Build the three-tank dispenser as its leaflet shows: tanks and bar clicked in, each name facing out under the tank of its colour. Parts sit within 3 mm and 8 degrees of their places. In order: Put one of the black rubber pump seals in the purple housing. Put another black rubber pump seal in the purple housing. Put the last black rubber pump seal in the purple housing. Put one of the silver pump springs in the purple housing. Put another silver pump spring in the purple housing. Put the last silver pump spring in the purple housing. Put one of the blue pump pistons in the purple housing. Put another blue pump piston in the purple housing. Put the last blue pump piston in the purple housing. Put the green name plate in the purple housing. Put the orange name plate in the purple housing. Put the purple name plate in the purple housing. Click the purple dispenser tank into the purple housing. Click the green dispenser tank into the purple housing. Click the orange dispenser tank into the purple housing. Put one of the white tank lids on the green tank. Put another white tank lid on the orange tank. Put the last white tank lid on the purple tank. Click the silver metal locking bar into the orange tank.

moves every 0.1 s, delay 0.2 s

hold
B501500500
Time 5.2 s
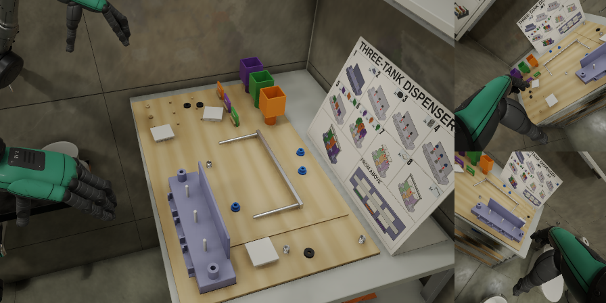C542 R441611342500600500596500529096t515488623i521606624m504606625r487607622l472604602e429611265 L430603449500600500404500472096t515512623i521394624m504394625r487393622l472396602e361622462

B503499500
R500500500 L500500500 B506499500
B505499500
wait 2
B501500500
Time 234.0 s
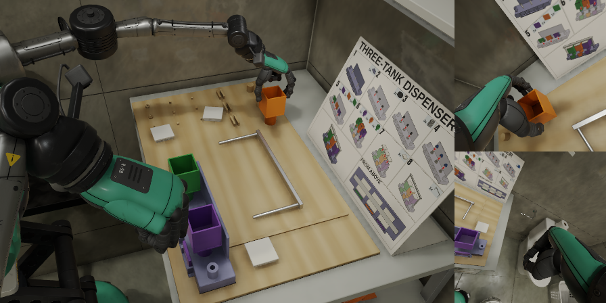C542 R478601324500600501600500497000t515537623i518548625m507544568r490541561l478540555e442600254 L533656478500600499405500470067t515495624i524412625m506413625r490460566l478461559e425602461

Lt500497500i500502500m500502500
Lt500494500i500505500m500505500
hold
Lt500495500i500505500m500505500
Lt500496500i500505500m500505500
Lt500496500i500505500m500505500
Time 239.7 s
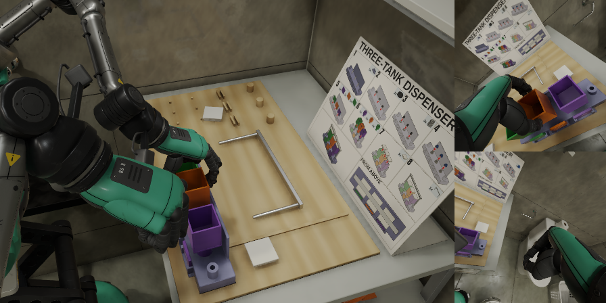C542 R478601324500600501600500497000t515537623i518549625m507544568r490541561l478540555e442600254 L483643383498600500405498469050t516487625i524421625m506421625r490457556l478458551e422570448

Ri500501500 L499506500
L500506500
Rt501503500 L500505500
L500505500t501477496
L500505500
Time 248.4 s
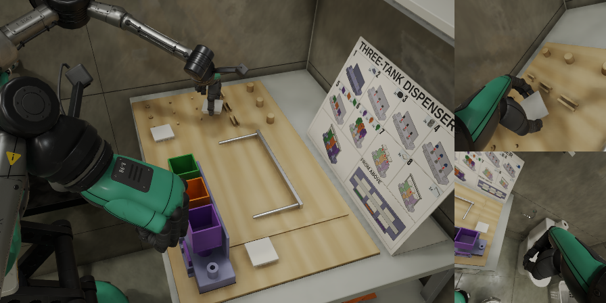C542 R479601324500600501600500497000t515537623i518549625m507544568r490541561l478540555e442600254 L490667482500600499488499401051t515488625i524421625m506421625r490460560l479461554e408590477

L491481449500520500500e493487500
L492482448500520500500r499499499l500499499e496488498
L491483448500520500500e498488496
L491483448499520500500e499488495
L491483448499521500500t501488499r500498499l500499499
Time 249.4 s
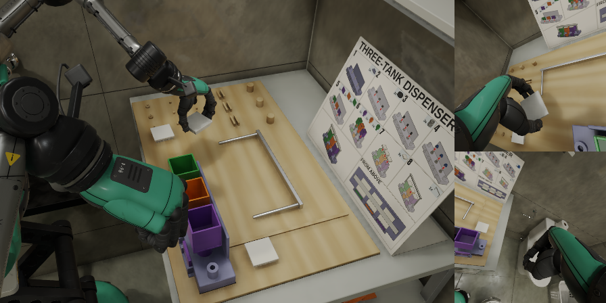C542 R478601324500600501600500497000t515537623i518549625m507544568r490541561l478540555e442600254 L481645434499600500429499430051t515488625i524421625m506421625r490457556l478458551e405576475

L491484449499520500500
L491486450500520500500
L493495458500517500500
L495508472500511500500
L498514486499506500500
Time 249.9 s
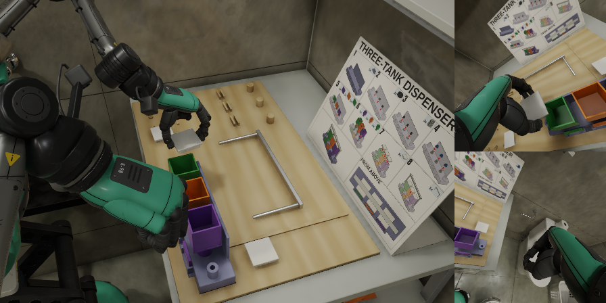C542 R478601324500600501600500497000t515537623i518549625m507544568r490541561l478540555e442600254 L477637408500600500409499458051t515488625i524421625m506421625r490457556l478458551e409571468

L499510496
Ri500501500
hold
hold
hold
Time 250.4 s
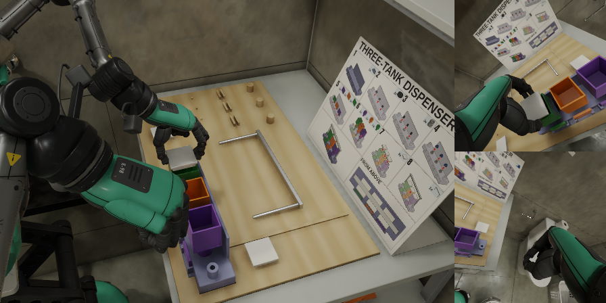C542 R479601324500600501600500497000t515537623i518549625m507544568r490541561l478540555e442600254 L476641400499600499405499469051t515488625i524421625m506421625r490457556l478458551e412572466

L501502500500499501500
L502503500
L502504500500499501500
L502504501500499501500
L501505501e501499498
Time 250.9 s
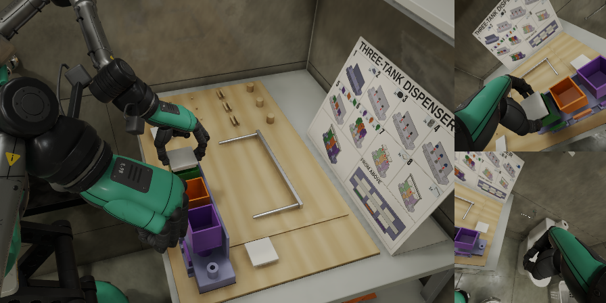C542 R478601324500600501600500497000t515537623i518548625m507544568r490541561l478540555e442600254 L476642400499600499405498468051t515488625i524421625m506421625r490457556l478458551e413573466

Ri500502500 L500505500
L499504500
L499504500
L500505500
L500505499
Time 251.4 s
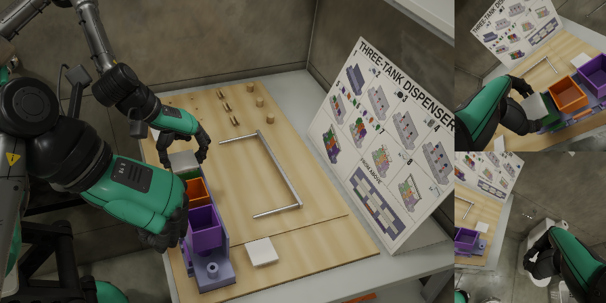C542 R478601324500600501600500497000t515537623i518548625m507544568r490541561l478540555e442600254 L477644400498600499406498467051t515488625i524421625m506421625r490457556l478458551e413573465

hold
hold
hold
Lt500494500i500503500m500503500
Lt500501500i500501500m500501500
Li500499500m500499500
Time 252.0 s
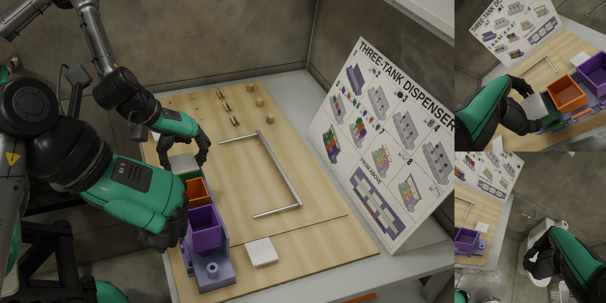C542 R478601324500600501600500497000t515537623i518548625m507544568r490541561l478540555e442600254 L477646400498600499406498467051t515488625i524421625m506421625r490457556l478458551e414573465

Lt500501500i500498500m500498500
Lt500501500i500497500m500497500
Lt500503500i500497500m500497500
Lt500506500i500493500m500493500r500502504l500502503
Lt500504500r500501504l500501503
Lr500502507l501502506
Ll501500504
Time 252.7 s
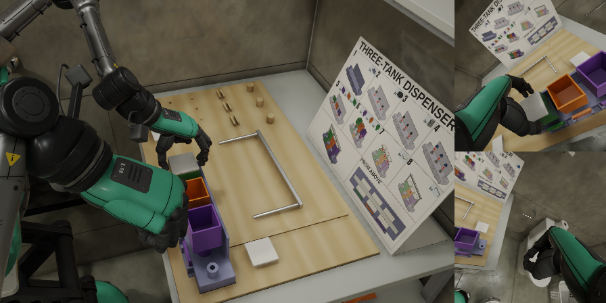C542 R478601324500600501600500497000t515537623i518548625m507544568r490541561l478540555e442600254 L477646400498600499406498467064t515493625i524415626m506415626r490458558l478459552e414573465

L500497501r500500504l500500503
L500491501r500500502l500500502
L502483499500502500500r500500502
L505477495500506500500
L509480491500511500500l500500501
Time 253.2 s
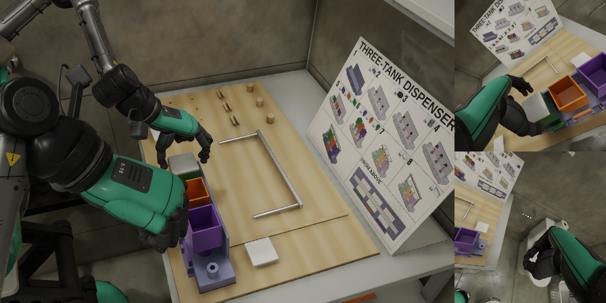C542 R478601324500600501600500497000t515537623i518548625m507544568r490541561l478540555e442600254 L477644400498600499406498467067t515495625i524412625m506412626r490459564l478460558e413573465

L514489488500516500500r500501501
L517498486500519500500e505505499
L518501486500520500500l501501501e506507499
L518502485499520499500e508509497
L518504485499520499500e508512499
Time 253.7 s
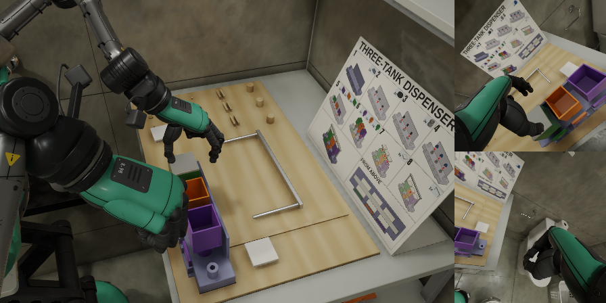C542 R478601324500600501600500497000t515537623i518548625m507544568r490541561l478540555e442600254 L483637395498600500400497490067t515495625i524412625m506412626r490460566l478460559e414573465

L518503485499520499500
L517503486500520500500
L517503485500520500500
L518503485499520499500
Ri499503500 L518503485499520499500
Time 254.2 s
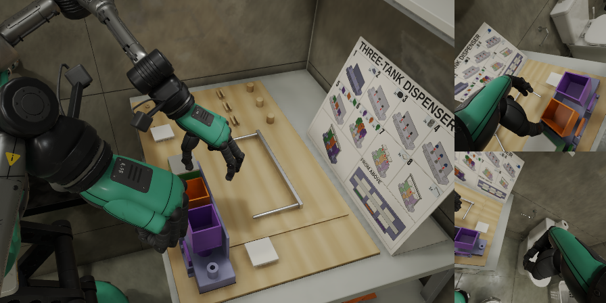C542 R478601324500600501600500497000t515537623i518548625m507544568r490541561l478540555e442600254 L492639388498600500403498525067t515495625i524412625m506412626r490460566l479461560e418578463

Rt500502499 L518503486499520500500
Ri500502500 L517503485499520500500
Ri500502500 L517504486499520499500
L517505486500520499500
L518507485500520500500
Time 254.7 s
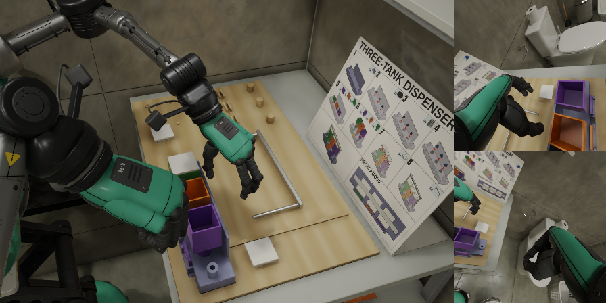C542 R478601324500600501600500497000t515536623i518548625m507544568r490541561l478540555e442600254 L501640380498600499418499557067t515495625i524412625m506412626r490460566l479461560e425587458

L518509485500520500500
L518512485500520500500
L518516486500520499500
L518522485499520499500
L516528486499519499500
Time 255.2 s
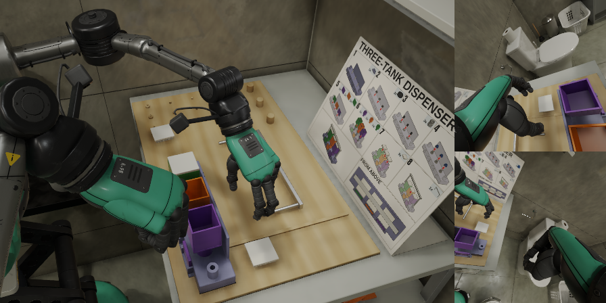C542 R478601324500600501600500497000t515536623i518548625m507544568r490541561l478540555e442600254 L510645373498600499442499581067t515495625i524412625m506412626r490460566l479461560e433598447

L514534488500516500500
Rt501503500 L510537492500512499500
L506537494500508499500
L503534498
L502529499
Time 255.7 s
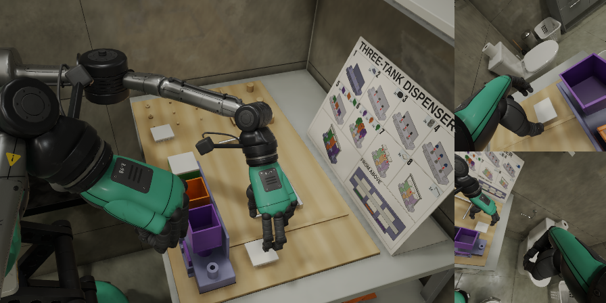C542 R479601324500600501600500497000t515536623i518548625m507544568r490541561l478540555e442600254 L517660367498600499466501594067t515495625i524412625m506412626r490460566l479461560e437610428

L501520501500500500500
L500510500
L500502500
hold
hold
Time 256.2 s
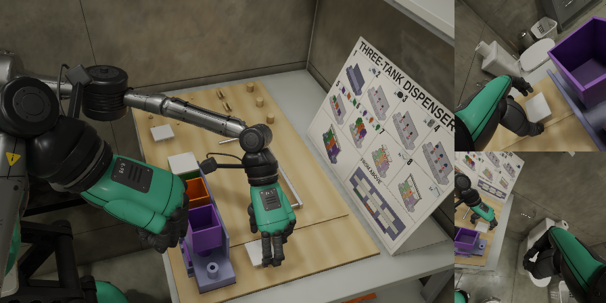C542 R478601324500600501600500497000t515537623i518548625m507544568r490541561l478540555e442600254 L518671366498600499468501595067t515495625i524412625m506412626r490460566l479461560e437616422

L500502500501501499500
L500505500
L500508499501501499500
L500508500
L500508500
L500507500
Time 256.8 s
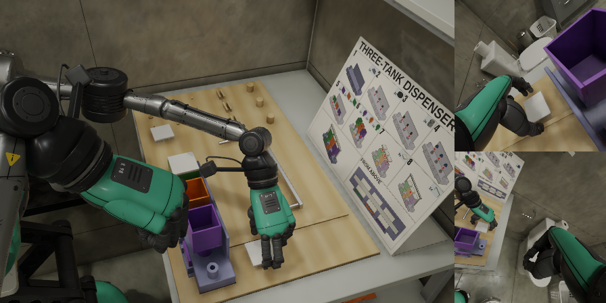C542 R478601324500600501600500497000t515537623i518548625m507544568r490541561l478540555e442600254 L518673366499600500469500595067t515495625i524412625m506412626r490460566l479461560e437617421

L499505499
hold
hold
hold
Lt500498500i500503500m500503500
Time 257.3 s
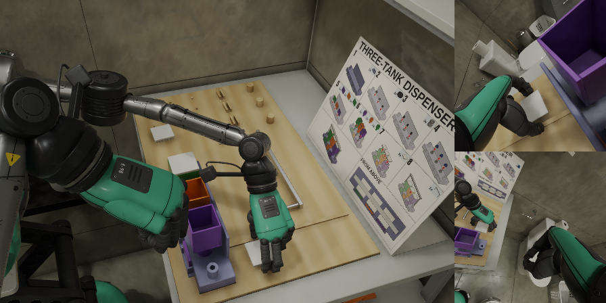C542 R478601324500600501600500497000t515537623i518548625m507544568r490541561l478540555e442600254 L518676366500600500470500595067t515494625i524412625m506412626r490460566l479461560e437618420

Lt500496500i500505500m500505500
hold
Lt500496500i500505500m500505500
Lt500496500i500505500m500505500
Li500505500m500505500
L500500500t500496500i500505500m500506500
Lt500501500i500505500m500506500
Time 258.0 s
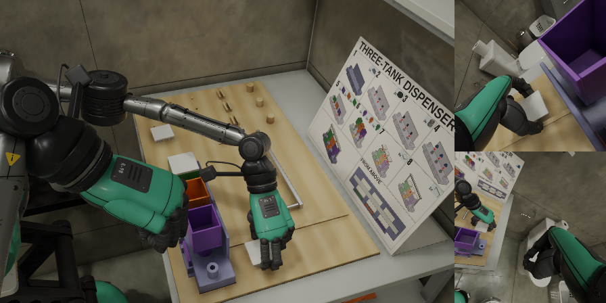C542 R478601324500600501600500497000t515537623i518548625m507544568r490541561l478540555e442600254 L518675366500600500469500595057t515491625i524419625m506419626r490460566l479461560e437618420

Lt500499500i500501500m500501500
Lt500493500i499501500m500502499r500499499l500500499
Lt501487499i499502499m500503498r500500497l500500497
Lt501486499i499504499m500504498l501500497
L500499500t501486499i500506499m500506499r500500497
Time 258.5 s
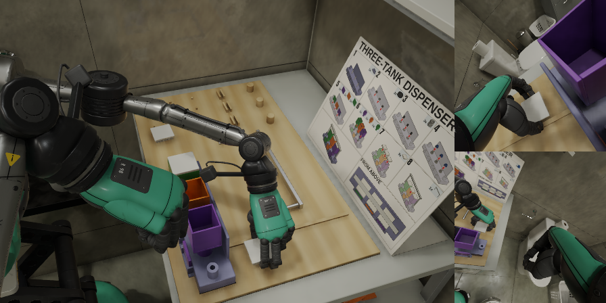C542 R478601324500600501600500497000t515537623i518548625m507544568r490541561l478540555e442600254 L518676366500600500470500595054t515491625i524423626m506423626r490460566l479461559e437618420

L500496500m500507499r500500497l501499498e501495503
L500491500r500500497l500500498
L500480500t500488499r500500497l500500498
L499468500499501500500r500500497l500500498
L497456502500503500500
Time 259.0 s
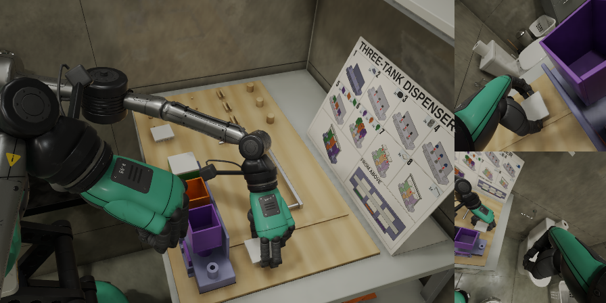C542 R479601324500600501600500497000t515537623i518548625m507544568r490541561l478540555e442600254 L518674366500600500469500595051t515489624i524423625m507423625r490460561l479460555e437616421

L495449503500507500500r500499498l500499498
L491448504500512500500
L487454506500516500500
L485463507500518500500r499499498l500499499
L484472507500519501500
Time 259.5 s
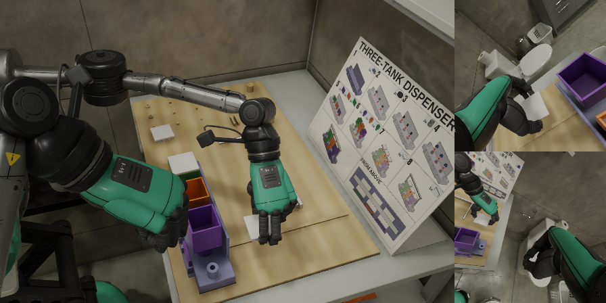C542 R478601324500600501600500497000t515537623i518549625m507544568r490541561l478540555e442600254 L516653367500600500478500598051t515489624i524423625m507423625r490460558l479460552e438607424

L484480507500520501500e500487492
L484485507500520501500r500498499l500499499e500487491
L484489507500520501500e498489492
L484491507500519501500
L484493508500519500500
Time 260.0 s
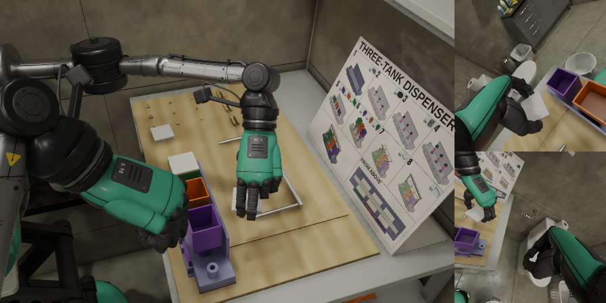C542 R478601324500600501600500497000t515537623i518549625m507544568r490541561l478540555e442600254 L509640370500600500511500599051t515489624i524423625m507423625r490458556l478458551e438600423

L485495508500519500500
L485496507500520501500
L484497507501520501500
L484497506501519500500
L484498508500519500500e501495503
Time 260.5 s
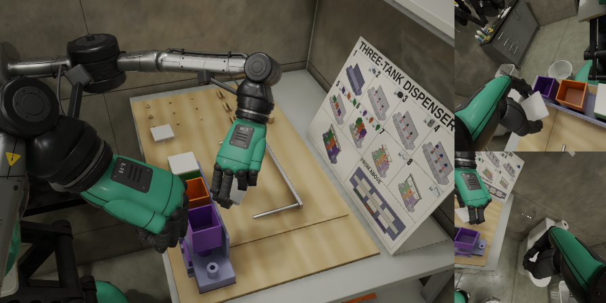C542 R478601324500600501600500497000t515537623i518549625m507544568r490541561l478540555e442600254 L501636374500600499543501590051t515489624i524423625m507423625r490457556l478458551e438598420

L484498508500519501500
L484498508500519501500
L484498506500519500500
L485498507500520500500
Ri500501500 L485497507501520500500
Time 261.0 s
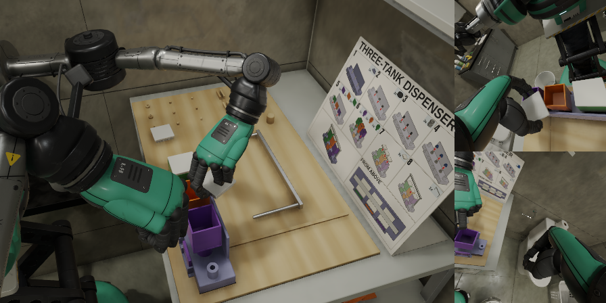C542 R478601324500600501600500497000t515537623i518549625m507544568r490541561l478540555e442600254 L493635378500600499570500571051t515489624i524423625m507423625r490457556l478458551e437597421

L485497507501519501500e499495503
L485500507500519501500e498494507
L486504507500518501500e498495508
L489511505500513500500e500501509
L493517503500508500500e500506508
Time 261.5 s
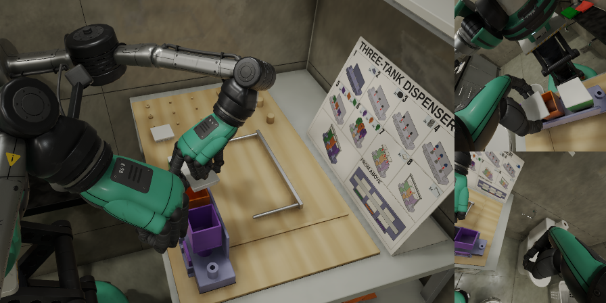C542 R478601324500600501600500497000t515537623i518548625m507544568r490541561l478540555e442600254 L486634381500600500590500544051t515489624i524423625m507423625r490457556l478458551e437595424

L497514501
hold
hold
hold
hold
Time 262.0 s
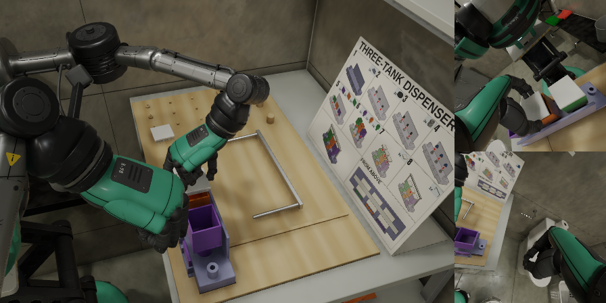C542 R479601324500600501600500497000t515537623i518548625m507544568r490541561l478540555e442600254 L483640382500600499595500531051t515489624i524423625m507423625r490457556l478458551e437596427

hold
L500501500
Ri500502500 L498502500500500499500
L497504499500500498500
L497504499500499498500
L498504500
L499504500
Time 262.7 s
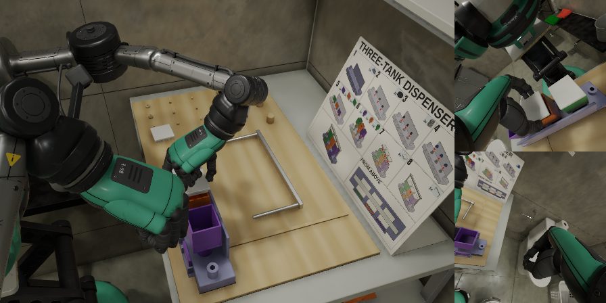C542 R478601324500600501600500497000t515537623i518548625m507544568r490541561l478540555e442600254 L482641382501600499595499531051t515489624i524423625m507423625r490457556l478458551e437597429

L500504500
L500505500
L500505500
L500505500
L500503500
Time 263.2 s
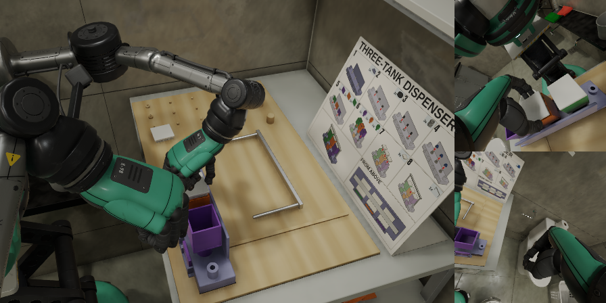C542 R478601324500600501600500497000t515537623i518548625m507544568r490541561l478540555e442600254 L482643382502600499595498532051t515489624i524423625m507423625r490457556l478458551e437598430

L500502500
hold
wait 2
Lt500494500i500503500m500503500
Lt500499500i500501500m500501500
Lt500501500i500499500m500499500
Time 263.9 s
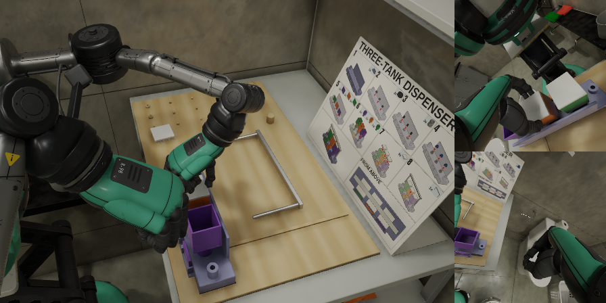C542 R478601324500600501600500497000t515537623i518548625m507544568r490541561l478540555e442600254 L482645382502600499595498532051t515489624i524423625m507423625r490457556l478458551e437599430

Lt500502500i500498500m500498500
Lt500502500i500497500m500498500
Lt500503500i500497500m500497500
Lt500505500i500492500m500492500r500501504l500502503
Lt500503500l500501503
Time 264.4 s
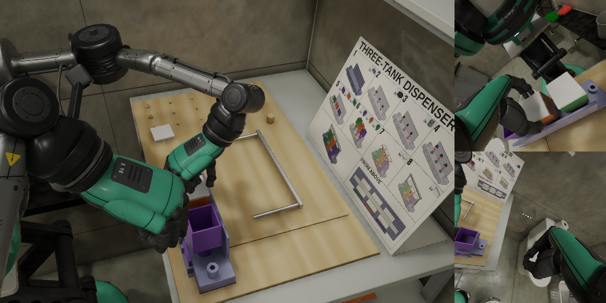C542 R478601324500600501600500497000t515537623i518548625m507544568r490541561l478540555e442600254 L482645382502600499595498532057t515492625i524420625m507420626r490457556l478458551e437599430

Lt500501500r500502507l501502506
Ll501501503
R505496501500501500500 L500496500r500500503
R513490501500502500500 L500491500r500500502l500500502
R520485502500504500500 L499481502r500500502
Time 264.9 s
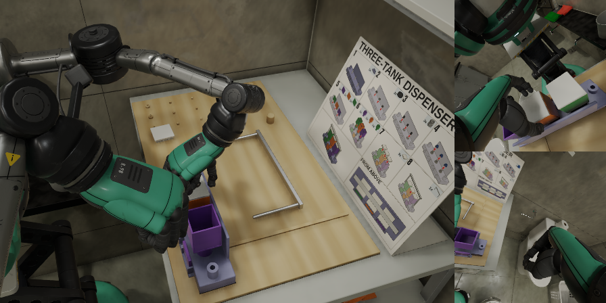C542 R478601324500600501600500497000t515537623i518548625m507544568r490541561l478540555e442600254 L482645382502600499595498532067t515495625i524413625m507413626r490459563l479460556e437599430

R523483503500504500500 L498470506e497484504
R524483503500504500500 L494471519r500500502l500500502e495484518
R524483503500505499500e512485510 L488483536r500501501e491490538
R524483503500505499500e510483510 L483499549500499500500e486498553
R523482504499504499500e509484510 L482510554500499501500l501501501e483506553
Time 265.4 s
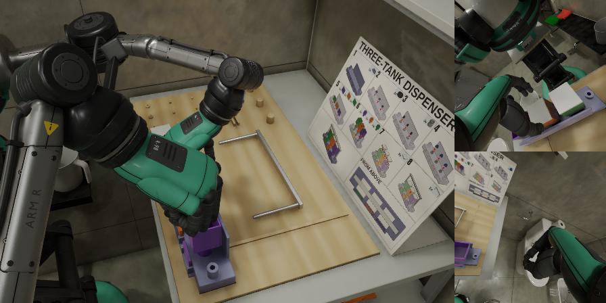C542 R489593325499600501600501491000t515537623i518548625m507544568r490541561l478540555e449595259 L480634387502600500595498532067t515495625i524413625m507413626r490459565l478460559e436593433

R523483503499504500500e510485512 L482517555e480507549
R523483502500504499500e510486512 L482520554e477501545
R524483502500505499500e510486512 L482519554501499501500e475498541
R522484502500504499500 L482519553e473502538
R517488502500503500500 L482519554500499501500e475507534
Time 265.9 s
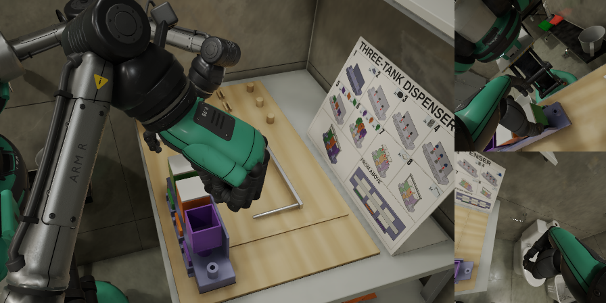C542 R501585326500600501599500483000t515537623i518548625m507544568r490541561l478540555e454587264 L472640413502600499594498533067t515495625i524413625m507413626r490460566l479461560e427594458

L482520554500499502500e474503530
R502498500500501499500 L483518553e473498526
L483518553e475501523
L483519551501499501500e475505521
L483522550e476508519
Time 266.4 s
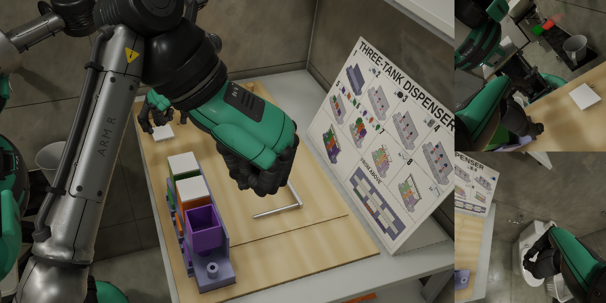C542 R506581327500600501598500479000t515537623i518548625m507544568r490541561l478540555e457583268 L463650440500600499594500535067t515495625i524413625m507413626r490460566l479461560e413595475

L486526543e482509514
L490531532
R500499500 L494532519
L496531509
L499522503
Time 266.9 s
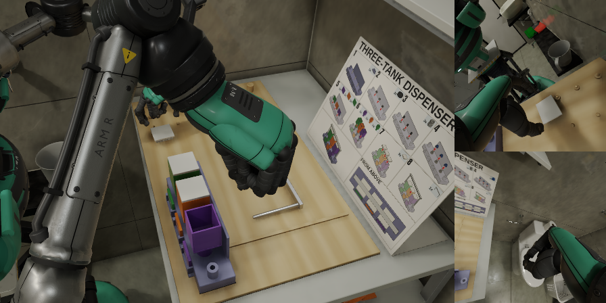C542 R506581327500600501598500479000t515537623i518548625m507544568r490541561l478540555e456583268 L456663460500600500593500536067t515495625i524413625m507413626r490460566l479461560e403599483

L500511501
L500502500
hold
hold
L501503500499499500500
L501507501
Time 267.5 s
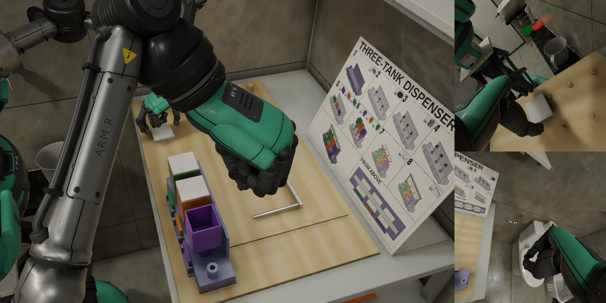C542 R506581327500600501598500479000t515537623i518548625m507544568r490541561l478540555e457583268 L455670462500600500593500536067t515495625i524413625m507413626r490460566l479461560e403603483

L501509501
L500508500
L500508500
L500508500
L500505500
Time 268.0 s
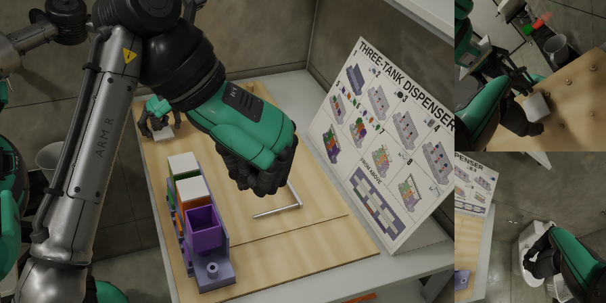C542 R506581327500600501598500479000t515537623i518548625m507544568r490541561l478540555e457583268 L456674462499600499593501536067t515495625i524413625m507413626r490460566l479461560e403604483

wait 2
Lt500498500i499503500m500503500
Lt500496500i499506500m500505500
Lt500496500
Lt500496500i500505500m500505500
Lt500496500i500505500m500505500
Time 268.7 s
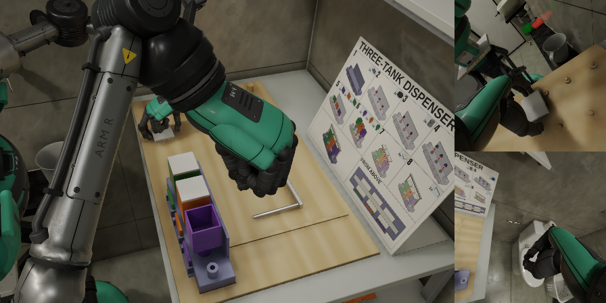C542 R506581327500600501598500479000t515537623i518549625m507544568r490541561l478540555e457583268 L456676462500600499593501536063t515493625i524415625m507415626r490460566l479461560e403606483

Lt500496500i500505500m500506500
Lt500496500i500505500m500506500
Lt500498500i500501500m500501499
Lt500493500i500502500m500502499r500499499l500500498
Lt501488499i500503500m499504499r500500497l500500497
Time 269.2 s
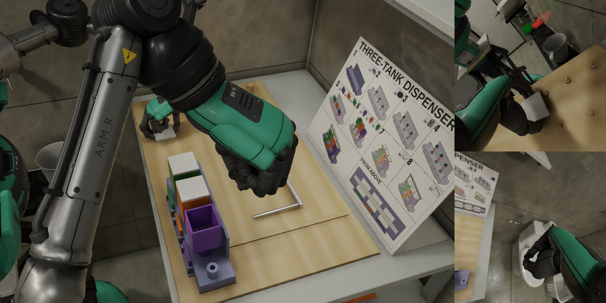C542 R506581327500600501598500479000t515537623i518549625m507544568r490541561l478540555e457583268 L456676462500600499593501536053t515490625i523422625m507422626r490460566l479461560e403606483

Lt501487499i500504500m499505499l501500497
L500496500t501487499i500506499m500507499r500500497l501499497e500495500
L500490500i499508499r500500497e499492500
L500479500r500500497l500500498
L500468498500499500500i499507499r500500497l500500498
L503458492500495500500
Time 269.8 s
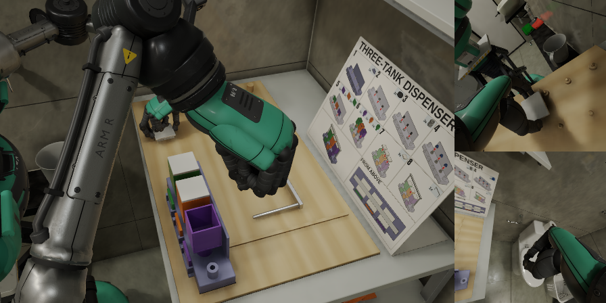C542 R506581327500600501598500479000t515537623i518549625m507544568r490541561l478540555e457583268 L456674462500600499593501536051t515488625i524422625m507422626r490460562l479460556e403604483

L508452484500491500500i500506499r500499497l500499498e503482497
L515456472500485500500e510481492
Rt500503499 L520464463500481500500
L523471456500477500500r499499498l500499498
L525474454500476500500
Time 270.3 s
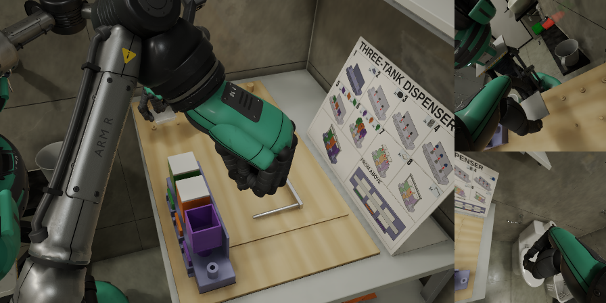C542 R506581327500600501598500479000t515537623i518549625m507544568r490541561l478540555e456583268 L459654456500600499588500547051t515488625i524422625m507422626r490459558l479460553e404596482

L525475453499475500500e516491486
L525475454499475499500r500498499l500499499e514488486
L524476453500474499500e513487486
L524477453500473499500e511489487
L522481454499470499500e506489491
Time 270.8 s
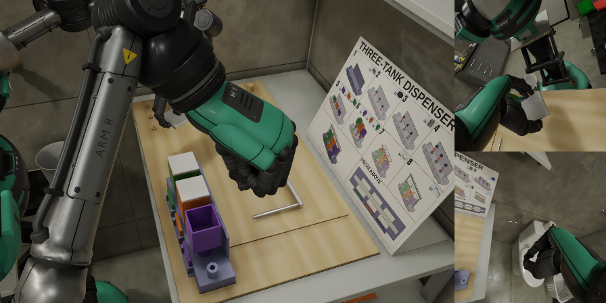C542 R506581327500600501598500479000t515537623i518549625m507544568r490541561l478540555e457583268 L471641434499600500563501578051t515488625i524422625m507422626r490458556l478459551e412592475

L519484457499468499500e501488495
L514489462499467499500e496488500
L509494466499467499500e491487503
L506497470499466498500
L504500473500466499500
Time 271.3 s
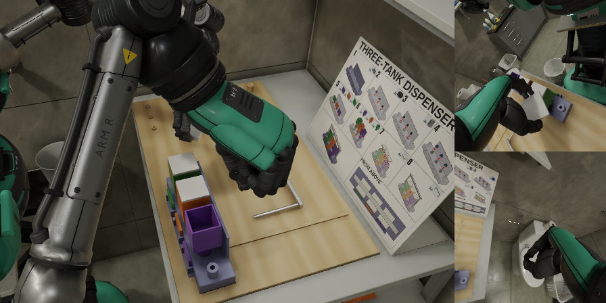C542 R506581327500600501598500479000t515537623i518549625m507544568r490541561l478540555e457583268 L481632412499600500517500599051t515488625i524422625m507422626r490457555l478458550e415586471

L504501474500466499500
L503502474499467499500e490472494
L503502474499467498500
L503501474500467498500
Ri499500500 L503502473500467499500e494454465
